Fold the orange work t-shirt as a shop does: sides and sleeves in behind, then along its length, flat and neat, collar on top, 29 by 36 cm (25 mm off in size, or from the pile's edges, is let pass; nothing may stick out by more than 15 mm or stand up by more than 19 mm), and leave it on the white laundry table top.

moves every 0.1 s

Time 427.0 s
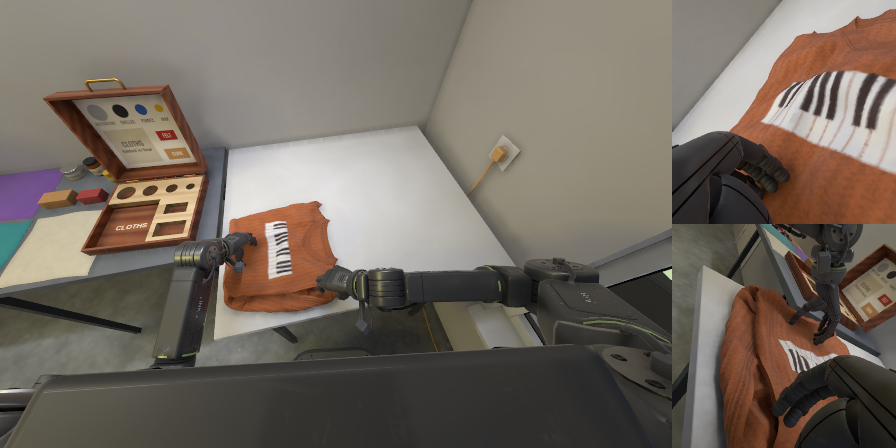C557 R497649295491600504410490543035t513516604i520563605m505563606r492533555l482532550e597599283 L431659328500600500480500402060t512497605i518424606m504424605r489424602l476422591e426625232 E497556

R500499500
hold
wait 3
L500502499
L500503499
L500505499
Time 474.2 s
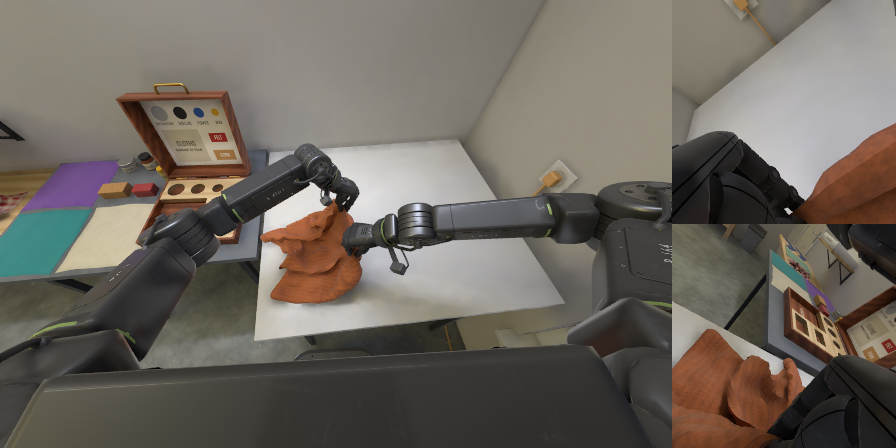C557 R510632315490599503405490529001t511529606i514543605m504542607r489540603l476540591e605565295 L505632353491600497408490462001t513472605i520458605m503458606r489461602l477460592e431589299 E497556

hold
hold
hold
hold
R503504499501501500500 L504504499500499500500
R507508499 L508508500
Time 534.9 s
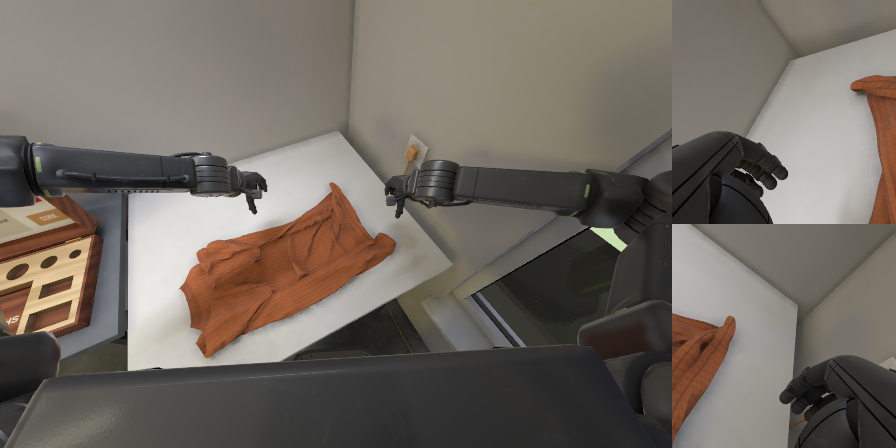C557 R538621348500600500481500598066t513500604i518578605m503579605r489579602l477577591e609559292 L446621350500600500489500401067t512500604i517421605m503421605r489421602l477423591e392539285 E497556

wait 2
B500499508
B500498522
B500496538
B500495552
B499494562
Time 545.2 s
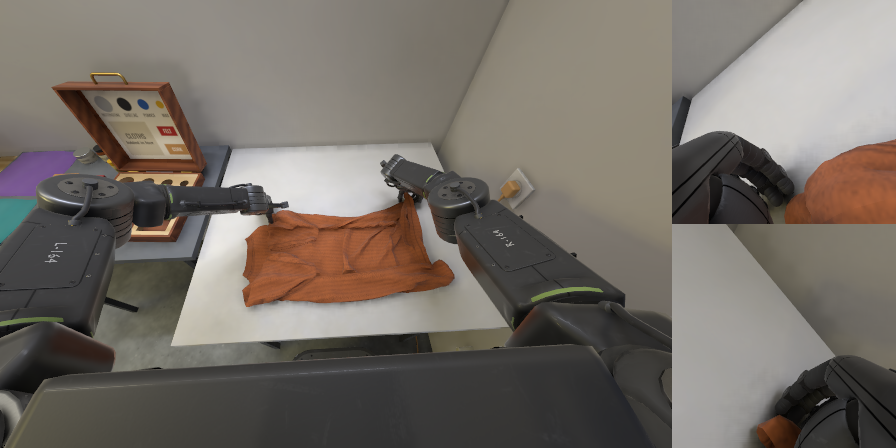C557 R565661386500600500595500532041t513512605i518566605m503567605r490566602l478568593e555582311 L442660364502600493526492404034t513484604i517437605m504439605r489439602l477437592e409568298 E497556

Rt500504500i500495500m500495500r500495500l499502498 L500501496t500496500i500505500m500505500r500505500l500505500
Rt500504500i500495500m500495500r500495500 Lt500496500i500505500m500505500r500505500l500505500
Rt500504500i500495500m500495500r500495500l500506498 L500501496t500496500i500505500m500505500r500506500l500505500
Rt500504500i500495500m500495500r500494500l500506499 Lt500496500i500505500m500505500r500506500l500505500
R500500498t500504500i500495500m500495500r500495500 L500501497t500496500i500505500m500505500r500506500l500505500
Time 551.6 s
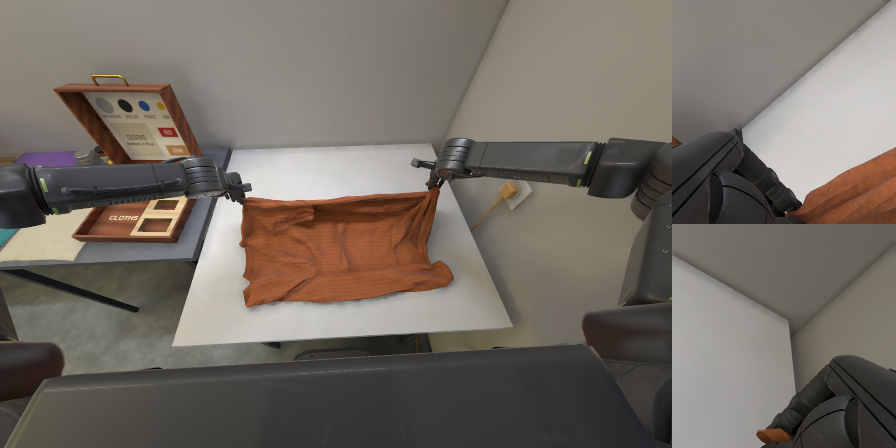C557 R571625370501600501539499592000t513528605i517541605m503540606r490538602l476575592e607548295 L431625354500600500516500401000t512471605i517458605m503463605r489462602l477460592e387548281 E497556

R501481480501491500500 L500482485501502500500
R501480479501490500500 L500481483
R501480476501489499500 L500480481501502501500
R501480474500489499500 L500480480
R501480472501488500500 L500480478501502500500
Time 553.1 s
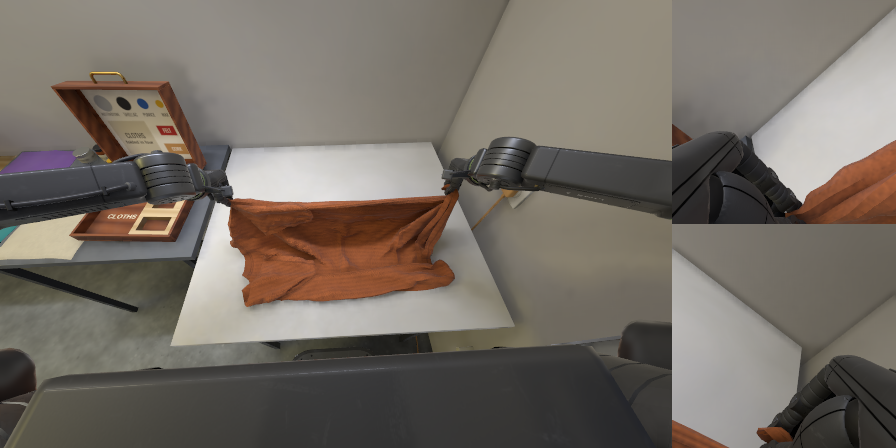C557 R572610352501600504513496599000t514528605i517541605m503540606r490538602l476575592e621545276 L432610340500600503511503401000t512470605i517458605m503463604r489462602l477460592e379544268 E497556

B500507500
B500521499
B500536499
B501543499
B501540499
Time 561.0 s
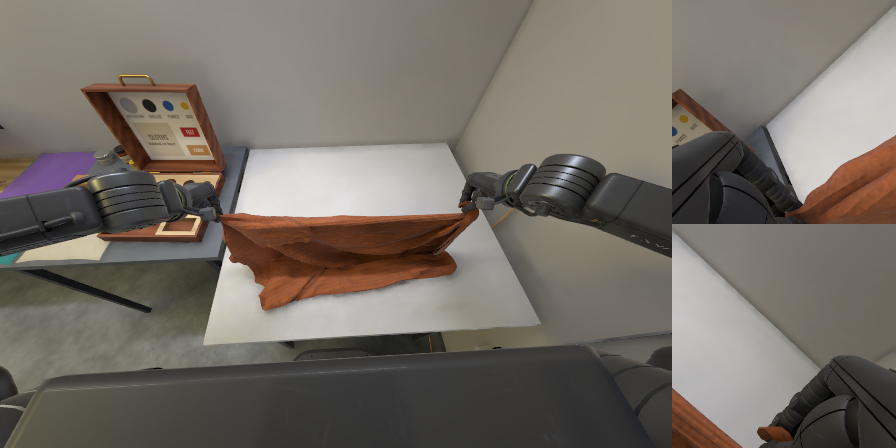C557 R573602333500600505494495600000t514528605i517541605m503540606r490538602l476575592e629553254 L433602324500600505507505400000t512470605i517458605m503463604r489462602l477460592e374546255 E497556

R500473499e500475501 L499473499e500475500
R500468499e500473500 L499468499e500472499
R500468499e500473501 L500468498e500473499
R500471499e500473501 L500471498e500473500
R500472499e500473501 L500472499e500473500
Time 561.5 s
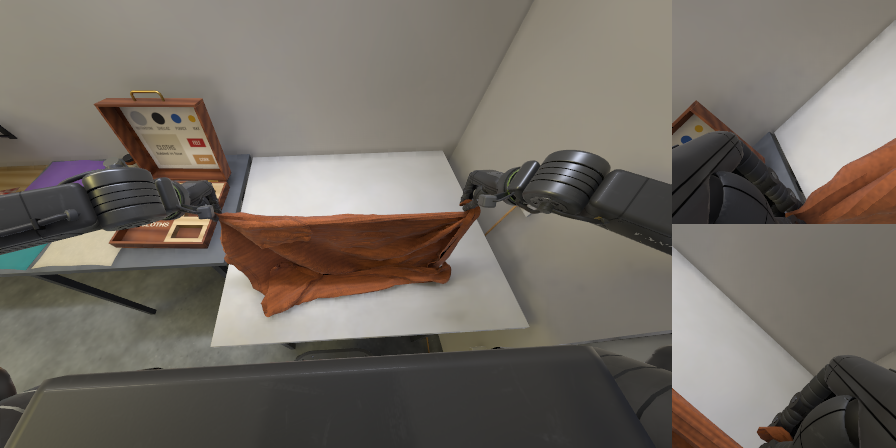C557 R573601333500600505494495600000t514528605i517541605m503540606r490538602l476575592e629553254 L433601324500600504507504400000t512470605i517458605m503463604r489462602l477460592e374546254 E497556

R500472499e500473501 L499472499e500473500
R500474499e500473501 L499474499e500474500
R500474498e500473501 L499474499e500474500
R500473498e500473501 L500473499e500473501
R500472499e500473501 L500472499e500473501
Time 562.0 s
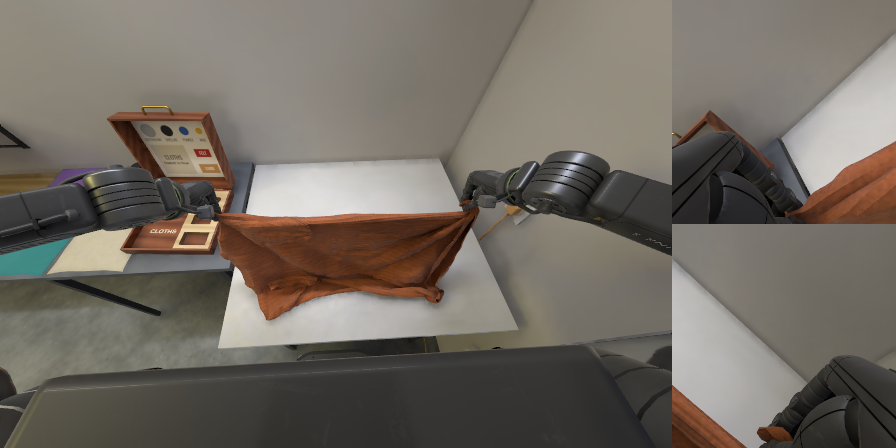C557 R573601333500600505494495600000t514528605i517541605m503540606r490538602l476575592e629553254 L433601324500600504507504400000t512470605i517458605m503463604r489462602l477460592e374547254 E497556

R500473499e500473501 L500473499e500473501
R500473499e500473501 L500473499e500473500
R500473499e500473501 L500473499e500473500
R500473499e500473501 L500473499e500473500
R500475499e500473501 L499475498e500474500
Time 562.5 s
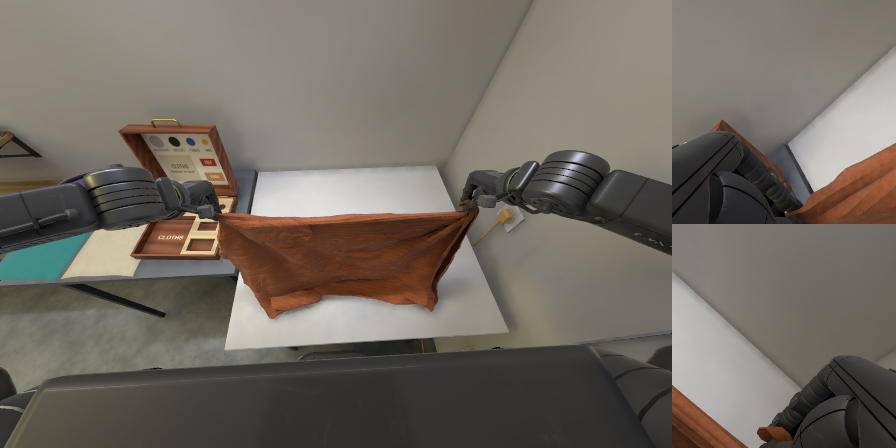C557 R573601333500600505494495600000t514528605i517541605m503540606r490538602l476575592e629553254 L433601324500600504507504400000t512470605i517458605m503463604r489462602l477460592e374546254 E497556

R500479499e500474501 L499480498e500475501
R500486498e500481501 L499486498e500482501
L500493499
hold
hold
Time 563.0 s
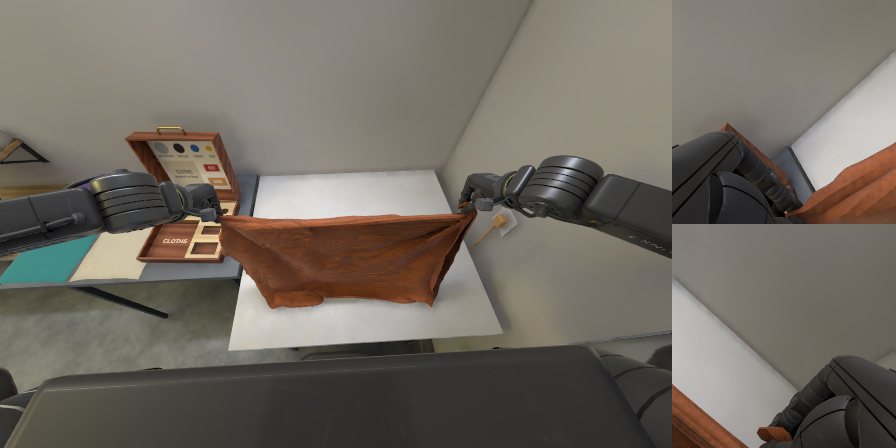C557 R573603333500600505494495600000t514528605i517541605m503540606r490538602l476575592e629552254 L433603324500600504507504400000t512470605i517458605m503463604r489462602l477460592e374546255 E497556

hold
R500498499
hold
hold
B496500500
B486500500
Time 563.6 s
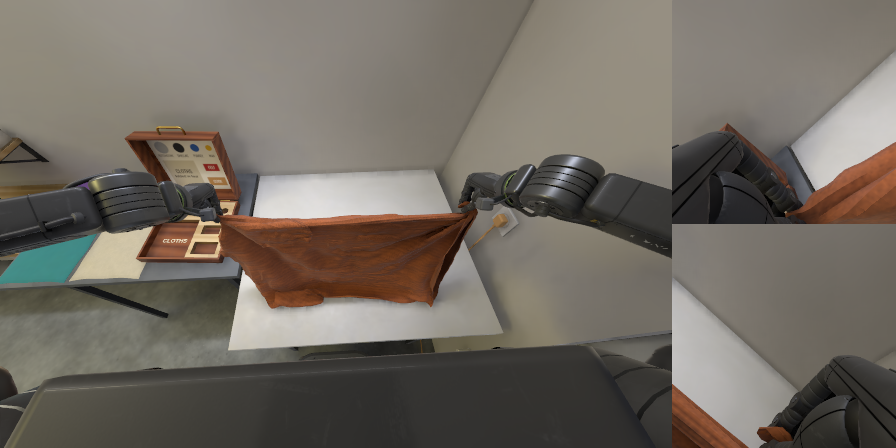C557 R573603333500600505494495600000t514528605i517541605m503540606r490538602l476575592e629552254 L433603323500600504507504400000t512470605i517458605m503463604r489462602l477460592e374545254 E497556

B475500500
B464500500
B454500500
B445501500
B439501500
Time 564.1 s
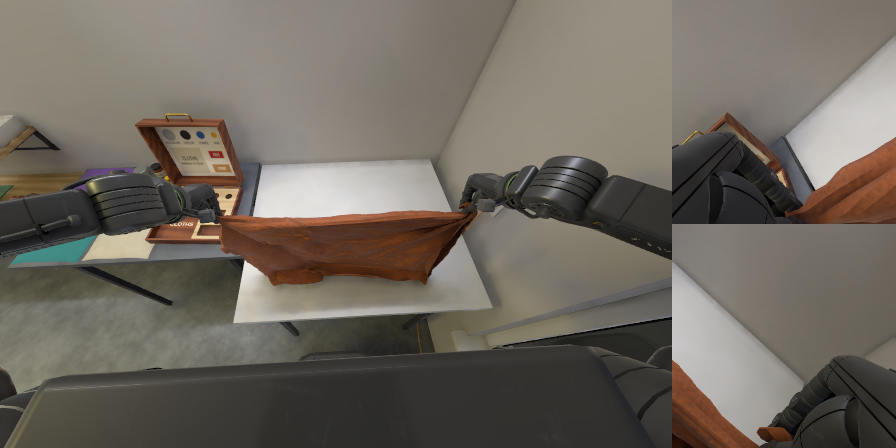C557 R573602332499600505494495600000t514528605i517541605m503540606r490538602l476575592e628552256 L433602323500600505507505400000t512470605i517458605m503463604r489462602l477460592e373546257 E497556

B435501500
B433500500
B433500500
B435500500
B438501500
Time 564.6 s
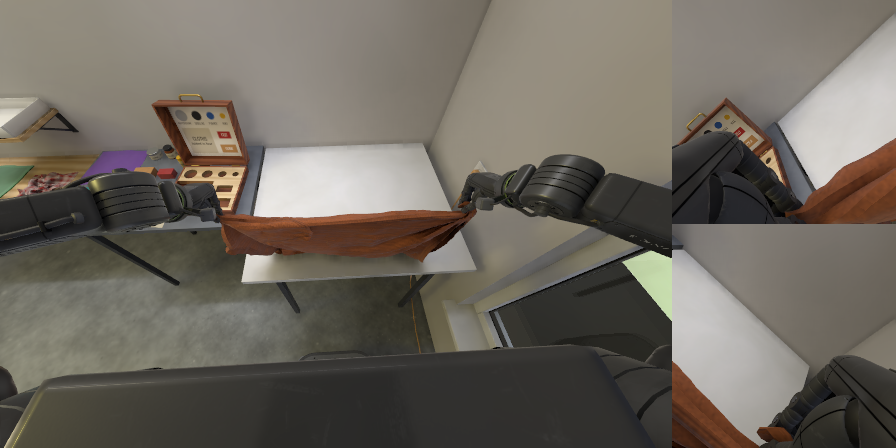C556 R573603333500600505494495600000t514528605i517541605m503540606r490538602l476575592e628552258 L433603324500600505507505400000t512470605i517458605m503463604r489462602l477460592e373546258 E497556

B444501500
B452500500
B461500500
B472500500
B483500500
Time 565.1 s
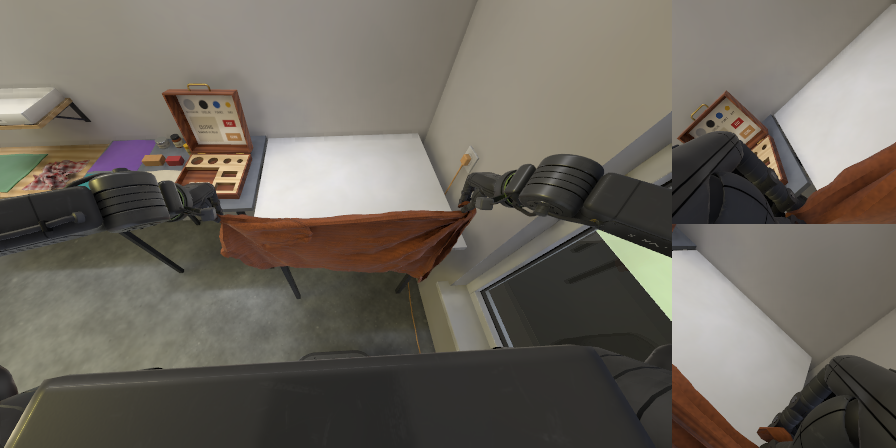C556 R573602334500600506494494600000t514528605i517541605m503540606r490538602l476575592e628552257 L433602325500600505507505400000t512470605i517458605m503464604r489462602l477460592e374546258 E497556

L499501503500500500500
hold
hold
hold
L500498497
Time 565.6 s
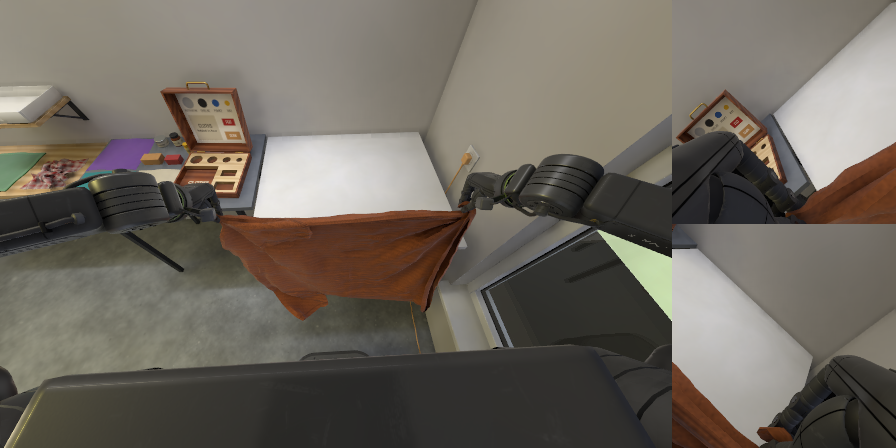C557 R573603333500600505494495600000t514528605i517541605m503540606r490538602l476575592e629552253 L433603324500600504507504400000t512470605i517458605m503464604r489462602l477460592e374546254 E497556

hold
hold
hold
hold
hold
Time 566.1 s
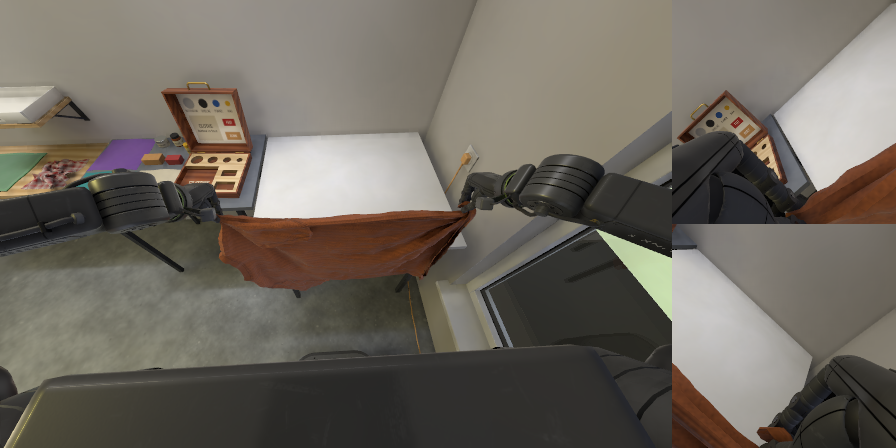C557 R573603333500600505494495600000t514528605i517541605m503540606r490538602l476575592e629552254 L433603324500600505507505400000t512470605i517458605m503464604r489462602l477460592e374546255 E497556

hold
hold
hold
hold
hold
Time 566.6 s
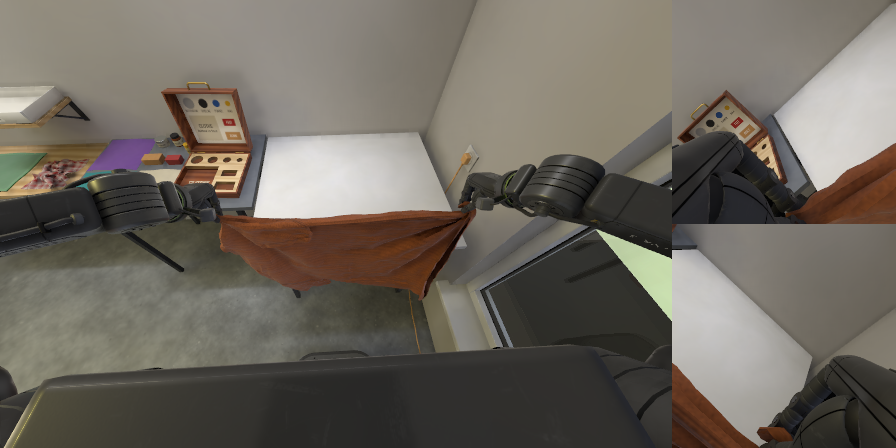C556 R573603333500600505494495600000t514528605i517541605m503540606r490538602l476575592e629552254 L433603324500600505507505400000t512470605i517458605m503464604r489462602l477460592e374546255 E497556

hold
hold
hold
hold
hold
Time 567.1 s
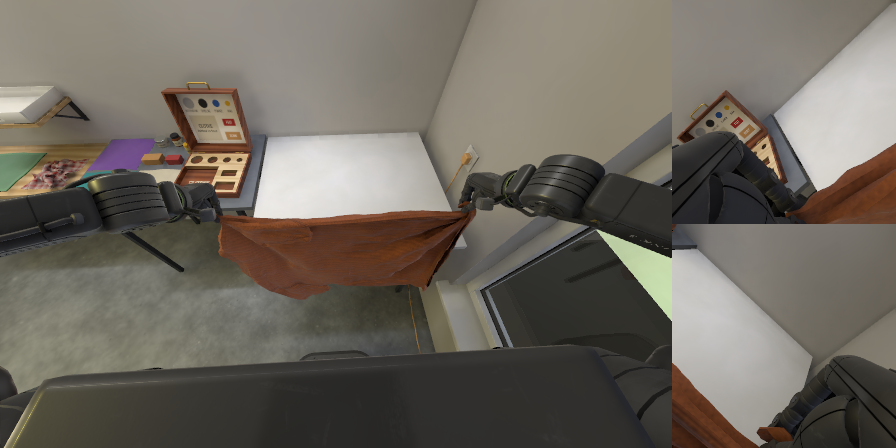C557 R573603333500600505494495600000t514528605i517541605m503540606r490538602l476575592e629552254 L433603324500600505507505400000t512470605i517458605m503464604r489462602l477460592e374546255 E497556

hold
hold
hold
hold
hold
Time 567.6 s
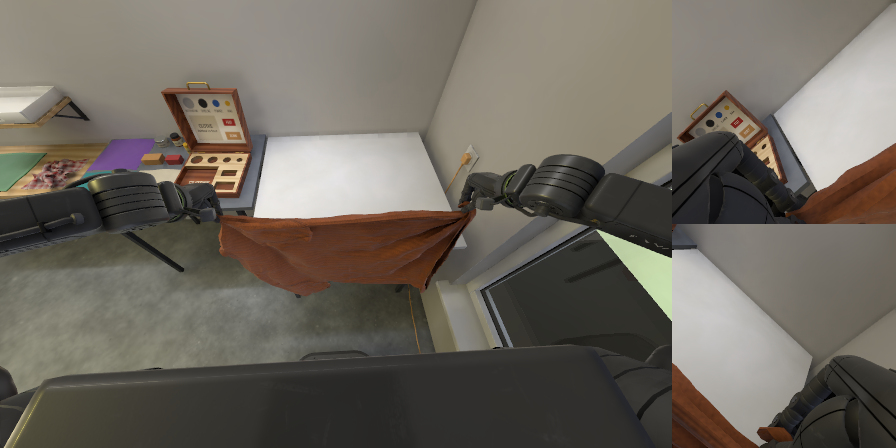C557 R573603333500600505494495600000t514528605i517541605m503540606r490538602l476575592e629552254 L433603324500600505507505400000t512470605i517458605m503464604r489462602l477460592e374546254 E497556

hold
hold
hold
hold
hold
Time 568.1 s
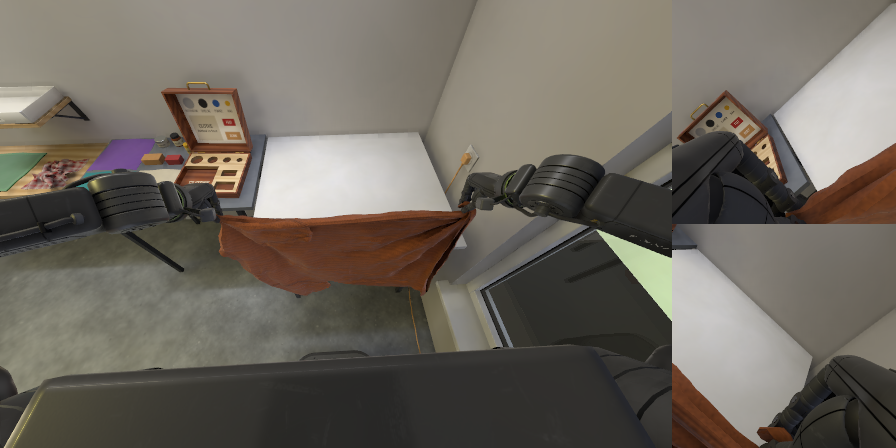C557 R573603333500600505494495600000t514528605i517541605m503540606r490538602l476575592e629552254 L433603324500600505507505400000t512470605i517458605m503464604r489462602l477460592e374546255 E497556

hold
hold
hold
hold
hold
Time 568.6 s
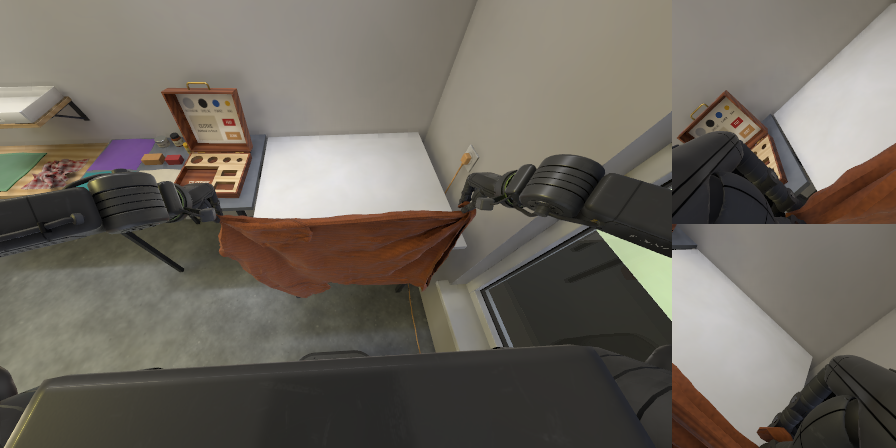C557 R573603333500600505494495600000t514528605i517541605m503540606r490538602l476575592e629552254 L433603324500600505507505400000t512470605i517458605m503464604r489462602l477460592e374546255 E497556

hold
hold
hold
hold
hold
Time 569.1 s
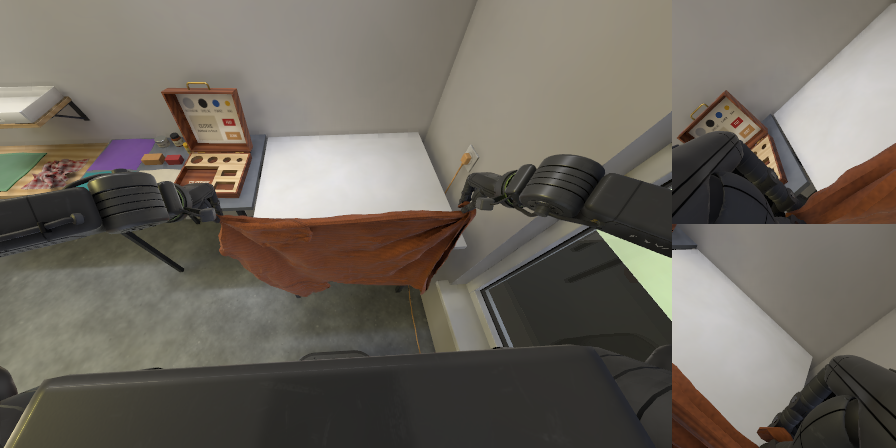C557 R573603333500600505494495600000t514528605i517541605m503540606r490538602l476575592e629552254 L433603324500600505507505400000t512470605i517458605m503464604r489462602l477460592e374546255 E497556

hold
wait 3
R500501499 L500501499
R500505499e500505501 L500505499e500505501
R500510499e500511501 L500510499e500511501
R500515499e500517501 L500516499e500517500
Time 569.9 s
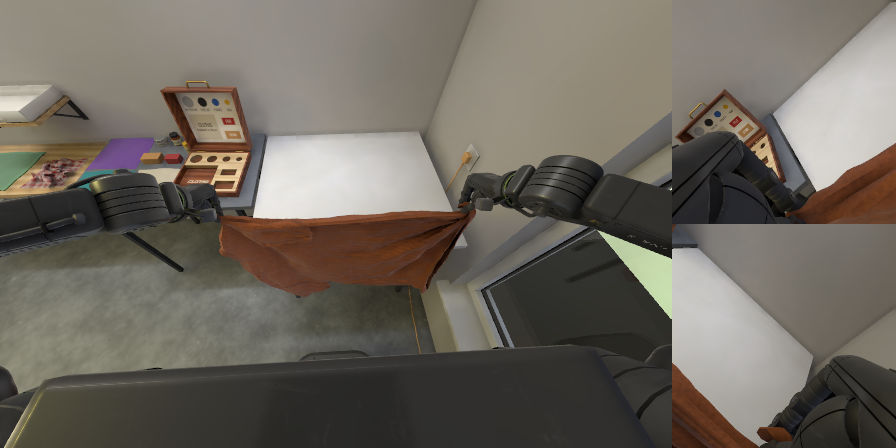C557 R573603333500600505494495600000t514528605i517541605m503540606r490538602l476575592e629551254 L433603324500600505507505400000t512470605i517458605m503464604r489462602l477460592e374545255 E497556

R500520499e500521501 L500520499e500522500
R500525499e500524501 L499525498e500525500
R500530498e500526501 L499530498e500527501
R500530498e500526501 L499530498e500527501
R500527498e500525501 L500527499e500526501
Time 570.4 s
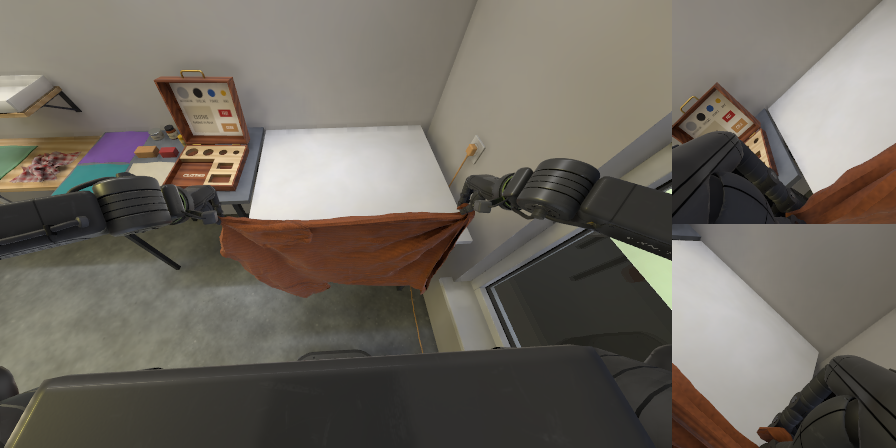C557 R573604333500600505494495600000t514528605i517541605m503540606r490538602l476575592e629552254 L433604324500600505507505400000t512470605i517458605m503464604r489462602l477460592e374546255 E497556

R500525499e500524501 L500525499e500525501
R500525499e500524501 L500525499e500525501
R500524499e500525501 L500524499e500524501
R500525499e500526501 L500525499e500525500
R500525499e500526501 L499525499e500526500
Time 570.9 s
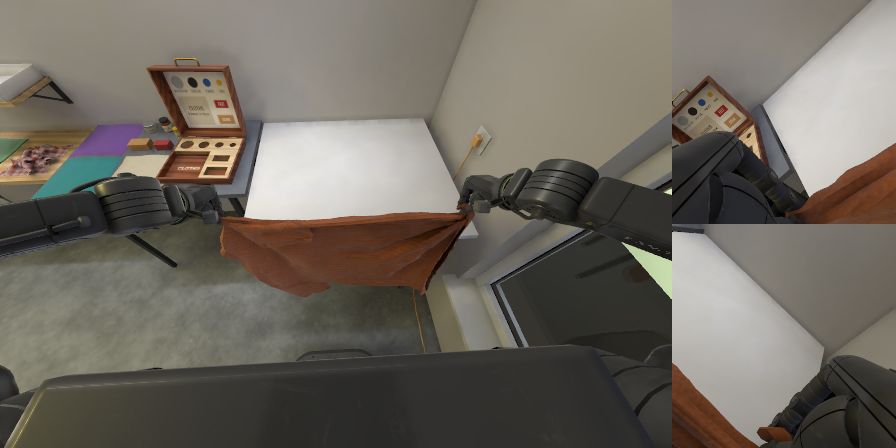C557 R573605333500600505494495600000t514528605i517541605m503540606r490538602l476575592e629551254 L433604324500600505507505400000t512470605i517458605m503464604r489462602l477460592e374545255 E497556

R500525499e500526501 L499525498e500526500
R500526499e500526501 L499526499e500526500
R500525498e500526501 L500525499e500526500
R500524498e500526500 L500524499e500526501
R500524499e500526500 L500525499e500526500
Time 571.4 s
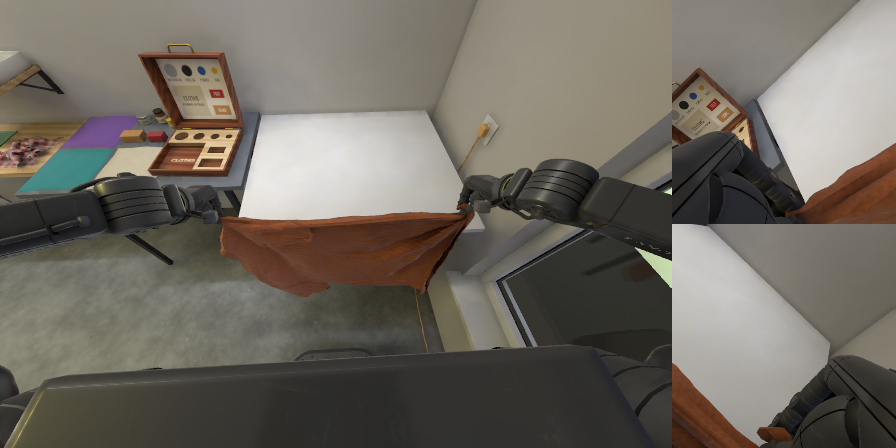C557 R573604333500600505494495600000t514528605i517541605m503540606r490538602l476575592e629551254 L433604324500600505507505400000t512470605i517458605m503464604r489462602l477460592e374545255 E497556

R500526499e500526501 L500526498e500527500
R500525499e500526501 L500526498e500526500
R500525499e500526501 L500525499e500526500
R500525499e500526501 L499525499e500526500
R500525499e500526501 L499525499e500526500
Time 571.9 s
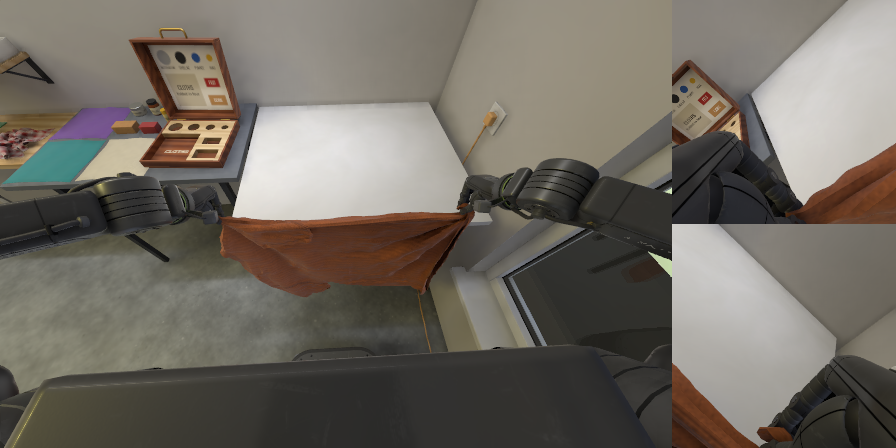C557 R573604333500600505494495600000t514528605i517541605m503540606r490538602l476575592e629551254 L433604324500600505507505400000t512470605i517458605m503464604r489462602l477460592e374545255 E497556

R500526499e500526501 L499526499e500526500
R500526499e500526501 L500526499e500526501
R500525499e500526500 L500525499e500526501
R500525499e500526501 L500526499e500527501
R500525499e500526500 L500525499e500527500
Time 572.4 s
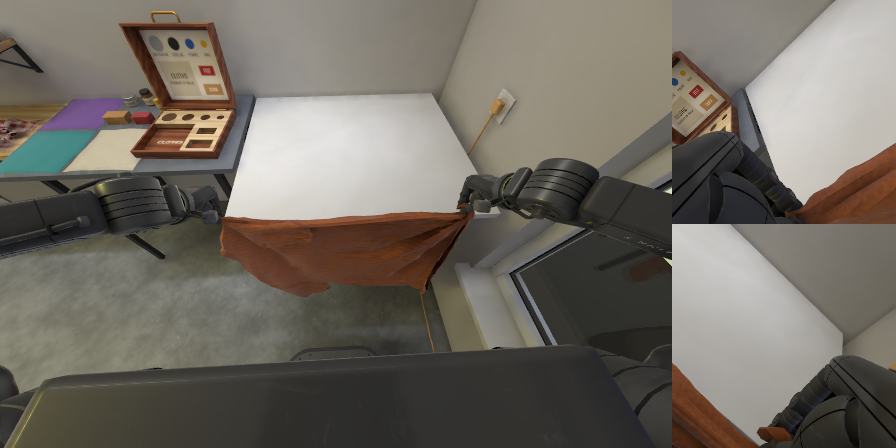C557 R573604333500600505494495600000t514528605i517541605m503540606r490538602l476575592e629551255 L433604324500600505507505400000t512470605i517458605m503464604r489462602l477460592e374545255 E497556

R500525498e500526500 L500524499e500526500
R500521499e500525500 L499521499e500525499
R500516499e500523500 L499516499e500521499
R500511499e500516500 L500511499e500515499
L500505499
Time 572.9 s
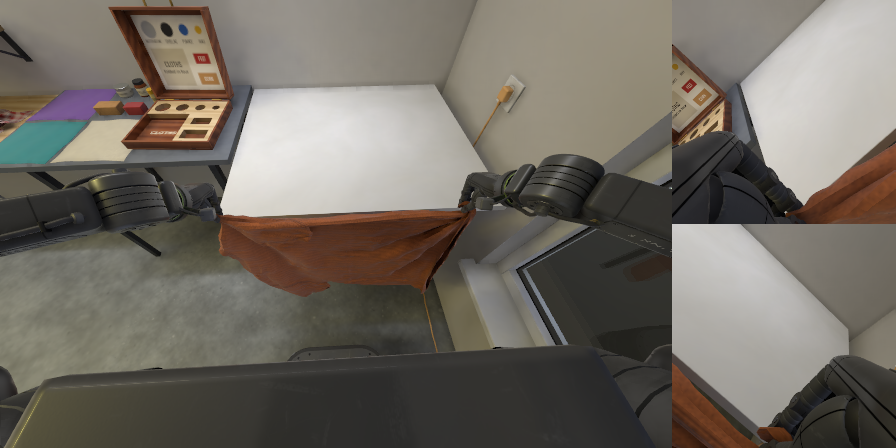C557 R573602333500600505494495600000t514528605i517541605m503540606r490538602l476575592e629552254 L433602324500600505507505400000t512470605i517458605m503464604r489462602l477460592e374545255 E497556

hold
hold
R503500503 L502501503
R506500507501500500500 L504501507501500500500
R509500512502500500500 L506501512502500500500
R511500515 L507500515
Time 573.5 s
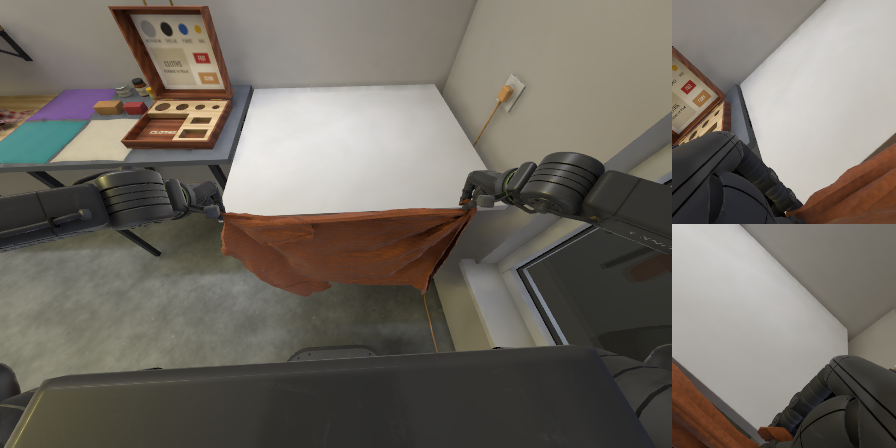C557 R574603335499600506494494600000t514528605i517541605m503540606r490538602l476575592e629552255 L434603326500600506507506400000t512470605i517458605m503464604r489462602l477460592e375545258 E497556

R512501516502500500500 L507501517503500500500
R513501518503500500500 L508501519
R513501520 L508502521503500500500
R512501522503500500500 L507501523503500501500
R511502523503500500500 L506502524504500501500
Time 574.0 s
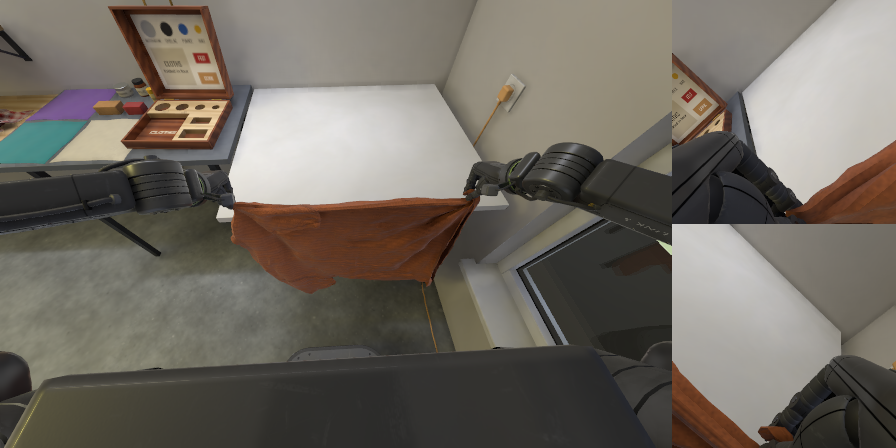C557 R579603344499600509494491599000t514528605i517541605m503540606r490538602l476575592e628551258 L438604335499600509507509401000t512470605i517458605m503464604r489462602l477460592e378544266 E497556

R509502524504500500500 L505502525504500500500e510497519
R507502525504500499500 L504503525504500500500e510497518
R505503525504500499500 L502504526504500500500e511498518
R505503526503500500500 L502505527
R504504527503500500500 L501505527504500500500
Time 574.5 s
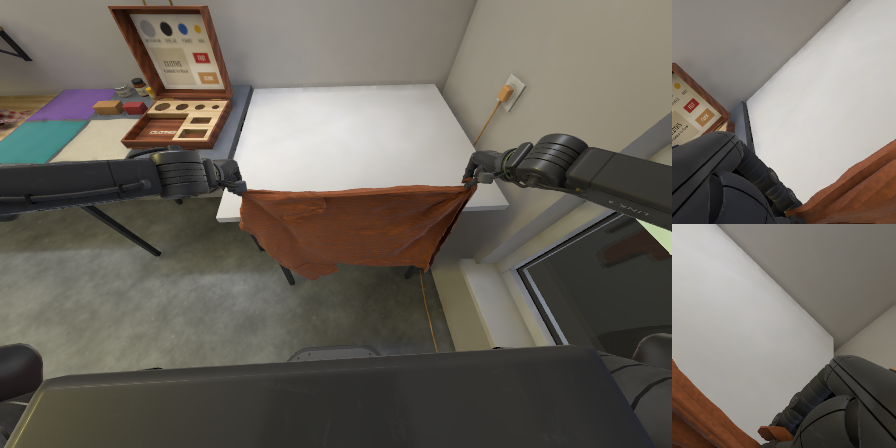C557 R582605355499599514494486599000t514528605i517541605m503540606r490538602l476575592e626549265 L439605347499599514507514401000t512470605i517458605m503464604r489462602l477460592e382543274 E497556

R503505528504500500500 L501505528504500500500
R503506528504500500500e491494523 L500506527504500500500
R502506527504500500500e489494525 L500506527504500500500
R501506527504500500500 L499506527
R500506526 L499506526503500500500
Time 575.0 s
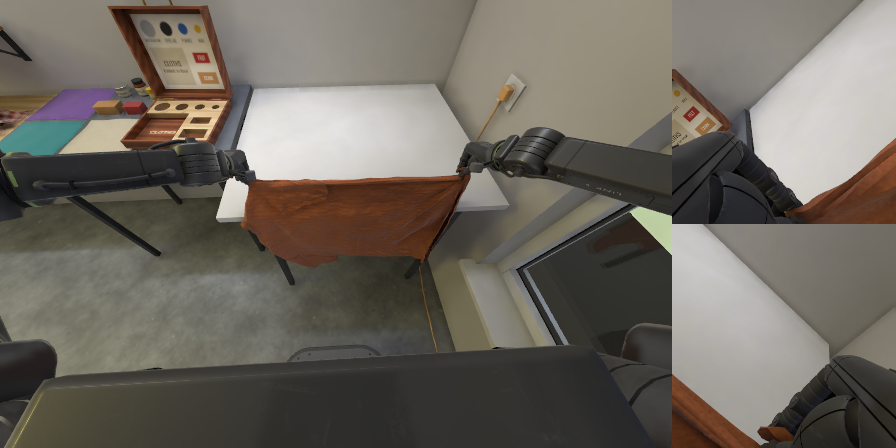C557 R583607368499598519493481598000t514528605i517541605m503540606r490538602l476575592e622546274 L440608359499598518507518402000t512470605i517458605m503464604r489462602l477460592e387544281 E497556

R500507526503500500500 L498506525503500500500
R499507525503500500500 L497507523504500501500e511503513
R498507523503500500500 L496507522
R498506521503500500500 L496506521503500500500
R497506519 L496505519503500500500
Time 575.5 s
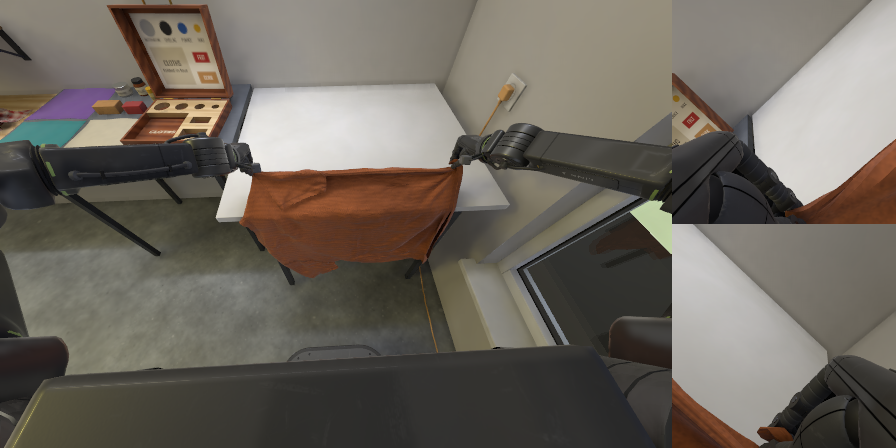C557 R583610379498597522494478597000t514528605i517541605m503540606r490538602l476575592e617546283 L439611369498598522506522403000t512470605i517458605m503464604r489462602l477460592e391546286 E497556

R497505517503500499500 L496505516
R497504514 L495504513
R498502509 L497502508502500500500
hold
hold
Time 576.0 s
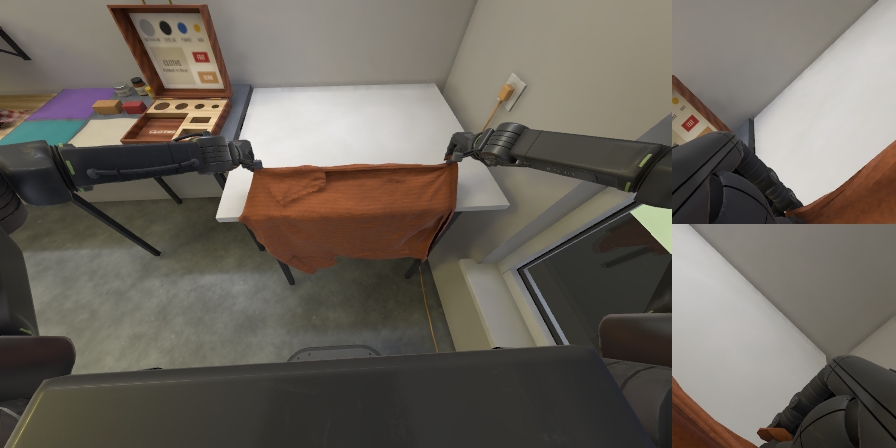C557 R582612384499597524493476597000t514528605i517541605m503540606r490538602l476575592e614547287 L438612375499597524506525403000t512470605i517458605m503464604r489462602l477460592e393548288 E497556

R500499499 L498499499
hold
hold
hold
hold
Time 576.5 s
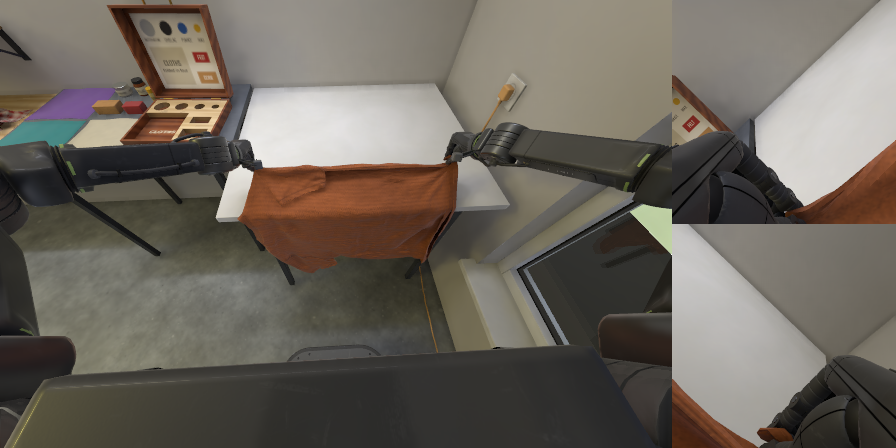C557 R581612385499597525493475597000t514528605i517541605m503540606r490538602l476575592e614547288 L438612375499597525506525403000t512470605i517458605m503464604r489462602l477460592e393548288 E497556

hold
hold
hold
hold
hold
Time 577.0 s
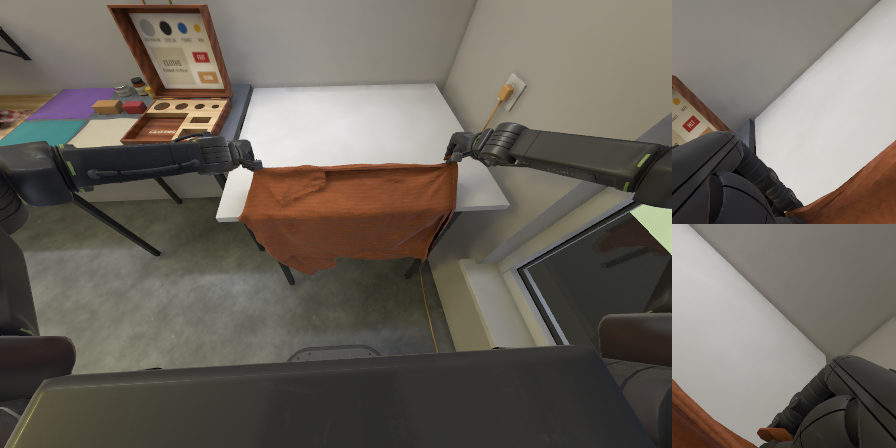C557 R581612385499597525493475597000t514528605i517541605m503540606r490538602l476575592e614548288 L438612375499597525506525403000t512470605i517458605m503464604r489462602l477460592e393548288 E497556

hold
hold
hold
hold
hold
B502500500
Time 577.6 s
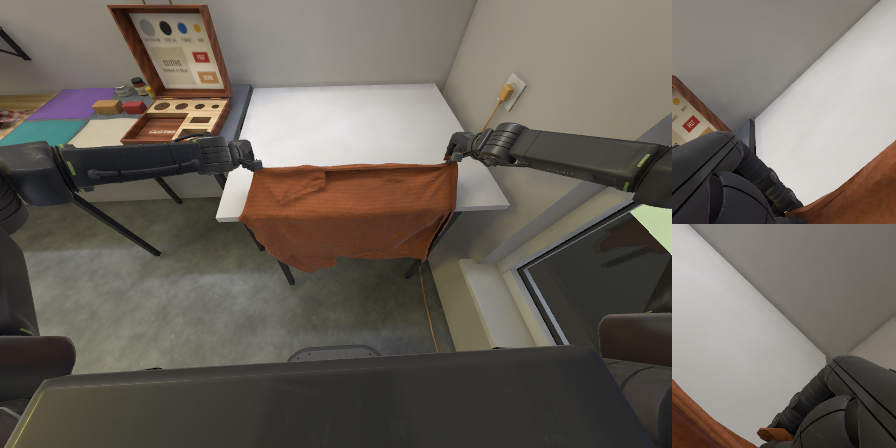C557 R581612385499597525493475597000t514528605i517541605m503540606r490538602l476575592e614548288 L438612375499597525506525403000t512470605i517458605m503464604r489462602l477460592e393548288 E497556

B507499500
B515499500
B523498500
B531498500
B537497500
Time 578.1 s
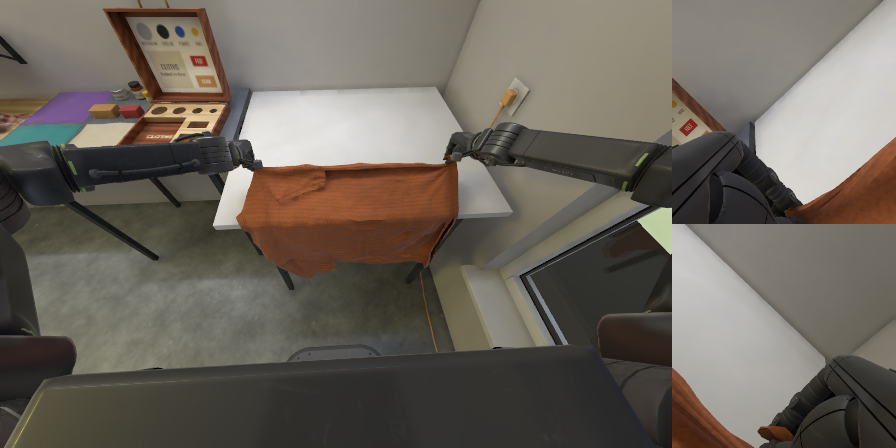C556 R581612385499597525493475597000t514528605i517541605m503540606r490538602l476575592e613548289 L438612376499597525506525403000t512470605i517458605m503464604r489462602l477460592e394548289 E497556

B543497500
B548497501
B552496501
B555496500
B557496500
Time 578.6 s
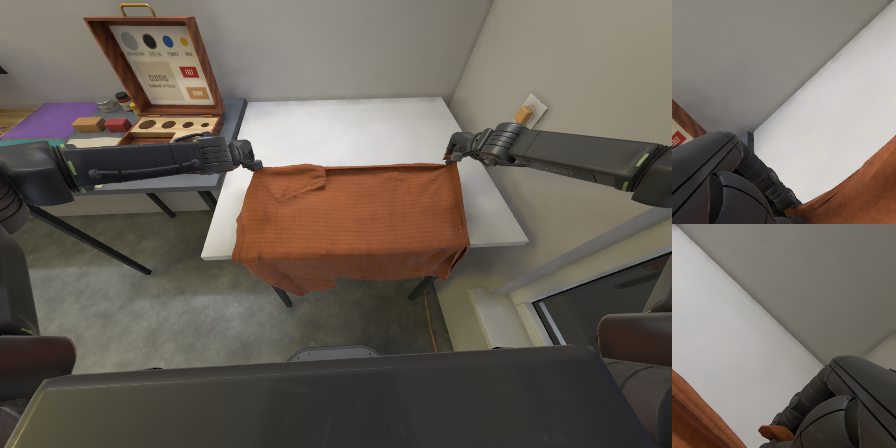C557 R581612385499597525493475597000t514528605i517541605m503540606r490538602l476575592e614548291 L438613375499597525506525403000t512470605i517458605m503464604r489462602l477460592e394548292 E497556

B558496500
B557495501
B555496501
B552496500
B548496500
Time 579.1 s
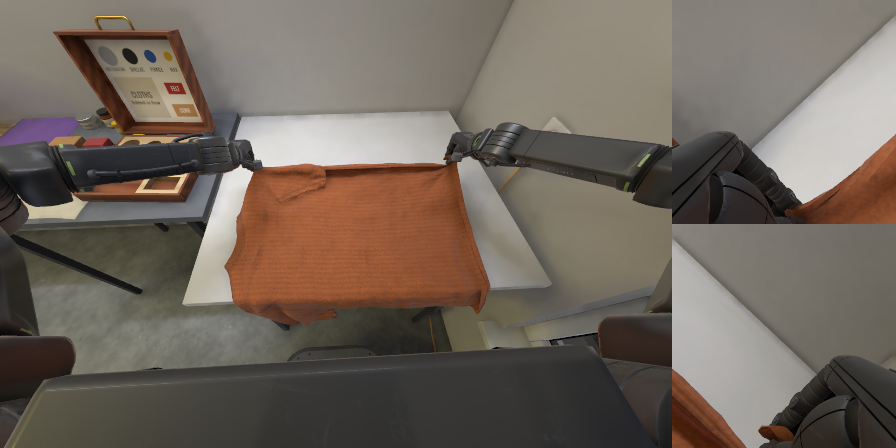C557 R581612384499597525493475597000t514528605i517541605m503540606r490538602l476575592e614547287 L438613375499597525506525403000t512470605i517458605m503464604r489462602l477460592e393548288 E497556

B543497500
B538498500
B531498500
B523498500
B515499500
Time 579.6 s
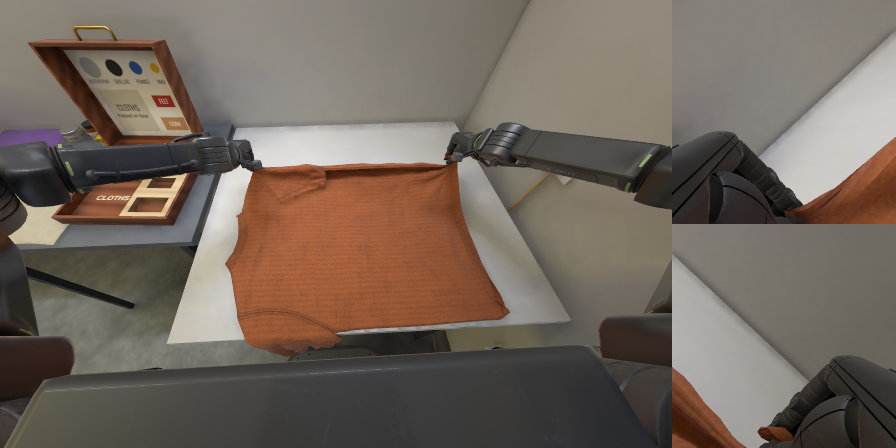C557 R582613384499597524493476597000t514528605i517541605m503540606r490538602l476575592e614547286 L438613374499597525506525403000t512470605i517458605m503464604r489462602l477460592e393548287 E497556

B508499500
hold
hold
hold
R500500500500500500500
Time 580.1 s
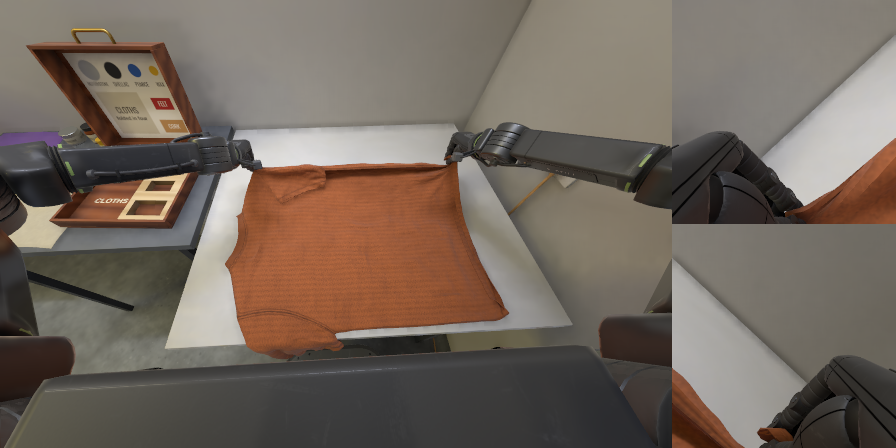C557 R582612385499597525494475597000t514528605i517541605m503540606r490538602l476575592e614547288 L438612375498597525506525403000t512470605i517458605m503464604r489462602l477460592e393548288 E497556

R500500500
hold
hold
hold
hold
